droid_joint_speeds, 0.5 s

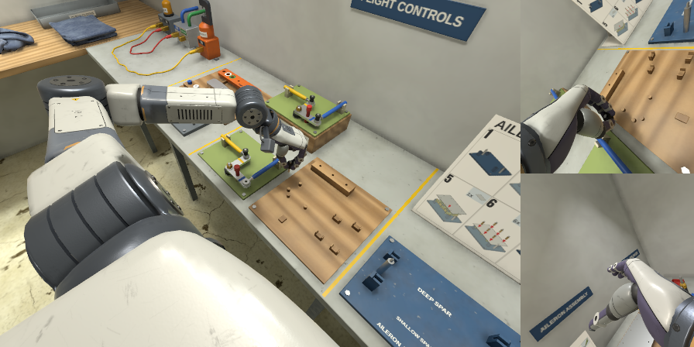R joints 32 53 23 137 28 -89 92, 478 -426 529, 94 20 -26, 29 -89 36, 96, tips 15 -12 123, 21 106 124, 4 106 125, -13 107 122, -28 104 102. L joints 11 81 -26 116 75 -44 1, 467 355 91, 0 0 -100, -87 49 0, 4, tips 15 -38 124, 24 -55 125, 5 -57 125, -10 -42 56, -22 -42 51. Torso joints 766. Base. Head 49 50. Camera 100 59 605, 42 49 -77, 76 -65 0

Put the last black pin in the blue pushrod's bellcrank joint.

[0.02, 0.01, -0.02, 0.00, 0.00, -0.01, 0.01, 0.00, 0.000, 0.000, 0.000, 0.000, 0.000, 0.000, 0.000, 0.000, 0.000, 0.000, 0.000, 0.000, 0.000, 0.000, 0.000, 0.24, 0.82, -1.00, 0.14, 1.21, 0.94, -1.11, 1.00, -0.001, 0.002, 0.002, 0.000, 0.000, 0.000, 0.000, 0.000, 0.000, 0.000, 0.000, 0.000, 0.000, 0.000, 0.000, -0.002, 0.000, 0.000, 0.000, 0.00, 0.00]
